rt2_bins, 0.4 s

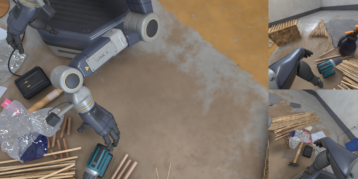R 351 -3 406, 4 11 -99, 63 -77 -6, 96, tips 15 -12 123, 21 106 124, 4 106 125, -13 107 122, -28 104 102. L 599 218 286, 41 -13 -91, -28 -96 1, 96, tips 15 12 123, 21 -106 124, 4 -106 126, -13 -107 122, -27 -103 103. Camera 624 348 1038, -27 -5 -96, -19 98 0

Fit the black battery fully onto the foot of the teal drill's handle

1 128 128 128 128 128 128 0 128 128 128 128 128 128 128 128 128 128 128 128 128 128 128 128 128 128 128 128 128 0 128 128 128 128 128 128 128 128 128 128 128 128 128 128 128
